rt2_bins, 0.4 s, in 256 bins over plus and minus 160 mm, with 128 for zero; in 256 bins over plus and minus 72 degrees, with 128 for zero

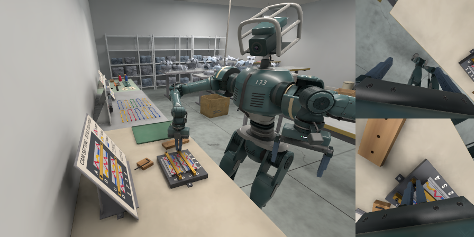R 420 -159 59, 0 0 -100, -77 64 0, 9. L 297 349 232, 0 0 -100, 39 -92 0, 110. Base. Camera 839 556 574, -46 -80 -38, -86 50 0

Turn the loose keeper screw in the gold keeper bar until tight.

0 128 128 128 128 128 86 255 128 128 128 128 128 128 0 128 128 128
